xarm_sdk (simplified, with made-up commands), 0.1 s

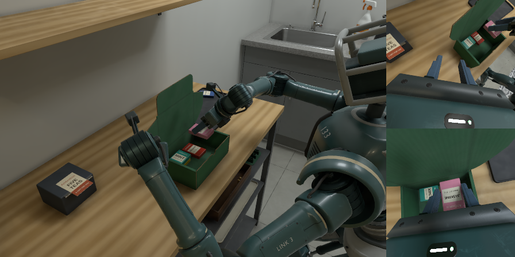R 515 69 1002, 66 2 -75, 2 -100 -1, 51. L 500 367 1070, 46 -55 -69, -76 -65 1, 40. Base. Camera 77 798 1558, 45 -70 -55, -84 -54 0
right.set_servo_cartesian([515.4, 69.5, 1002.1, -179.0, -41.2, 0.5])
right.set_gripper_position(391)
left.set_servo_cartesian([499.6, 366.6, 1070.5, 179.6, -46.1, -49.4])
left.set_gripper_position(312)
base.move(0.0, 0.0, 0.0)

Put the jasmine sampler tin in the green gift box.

right.set_servo_cartesian([516.1, 78.1, 1002.3, -178.7, -41.3, 0.5])
right.set_gripper_position(315)
left.set_servo_cartesian([499.4, 366.2, 1070.7, 179.6, -46.2, -49.4])
base.move(-0.2, 0.0, 0.0)
